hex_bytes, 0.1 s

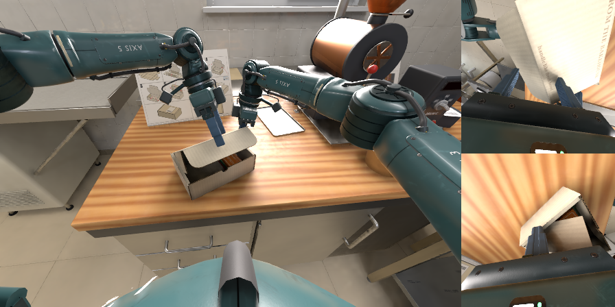R 32 355 475, -18 98 -8, 1 -8 -100, 0. L -27 268 366, 33 91 -26, -1 28 96, 75. Base. Head 2 42. Camera 440, 0 67 74, 100 0 0

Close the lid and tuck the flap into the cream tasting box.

800800800800800800FF8800800800800800800515800800800800800
